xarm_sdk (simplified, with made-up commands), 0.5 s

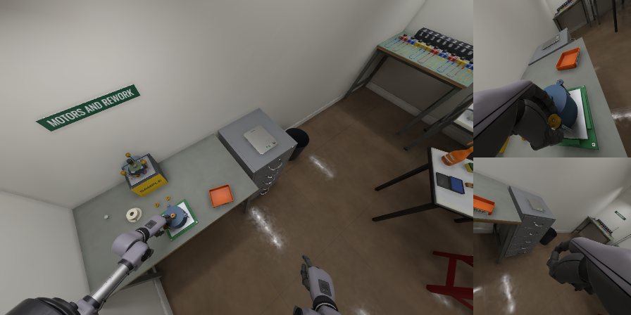R 231 -250 246, 0 0 -100, 100 0 0, 0, tips 32 78 94, 26 110 121, 5 41 64, -11 37 59, -27 36 54. L 219 400 104, 0 0 -100, -99 14 0, 31, tips 15 -24 125, 23 -70 125, 5 -70 125, -11 -40 66, -27 -37 60. Base. Camera 223 21 1019, 47 15 -87, 31 -95 0
right.set_servo_cartesian([231.0, -250.1, 246.3, -179.9, 0.1, 90.1])
right.set_gripper_position(0)
right.move_thumb(32.5, 78.2, 94.3)
right.move_index(26.5, 110.1, 121.2)
right.move_middle(5.0, 40.7, 63.7)
right.move_ring(-11.2, 37.4, 58.7)
right.move_little(-26.9, 36.3, 54.3)
left.set_servo_cartesian([218.5, 400.3, 104.1, 179.9, 0.2, -98.2])
left.set_gripper_position(274)
left.move_thumb(15.1, -23.7, 124.5)
left.move_index(22.5, -69.6, 125.4)
left.move_middle(5.0, -69.6, 125.0)
left.move_ring(-11.3, -40.1, 66.1)
left.move_little(-27.0, -37.5, 59.7)
base.move(0.0, 0.0, 0.0)

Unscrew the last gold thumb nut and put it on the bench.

right.set_servo_cartesian([231.1, -250.3, 246.4, -179.9, 0.1, 90.1])
right.move_thumb(32.4, 78.1, 94.3)
right.move_index(26.5, 110.0, 120.8)
right.move_middle(5.0, 40.1, 64.1)
right.move_ring(-11.1, 37.9, 58.4)
right.move_little(-26.6, 36.3, 54.2)
left.set_servo_cartesian([218.9, 400.7, 104.5, 179.7, -0.1, -149.9])
left.set_gripper_position(273)
left.move_thumb(15.2, -23.8, 124.6)
left.move_index(22.1, -69.5, 125.3)
left.move_middle(5.0, -70.5, 125.0)
left.move_ring(-11.4, -40.1, 65.6)
left.move_little(-27.3, -37.4, 59.8)
